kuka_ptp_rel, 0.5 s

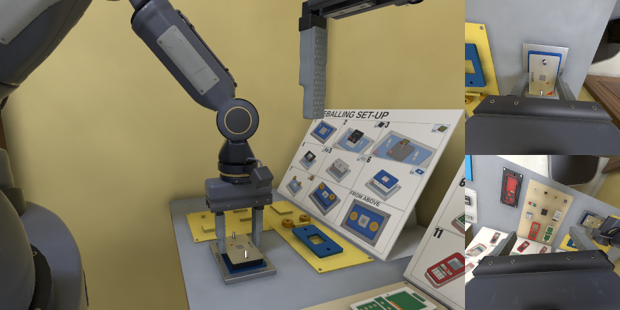R joints 8 -3 -2 110 -21 71 -4, 335 -335 1078, 0 0 -100, 0 100 0, 110. L joints -46 64 -16 91 -3 39 105, 425 -77 835, 1 0 -100, -91 41 -1, 55. Torso joints 535. Base. Camera 125 -402 1078, 65 74 -18, 75 -67 -2

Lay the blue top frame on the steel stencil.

L: PTP_REL {A1 0.00, A2 0.00, A3 0.02, A4 -0.03, A5 0.02, A6 0.08, A7 0.00}
L: GRIP(65.5)
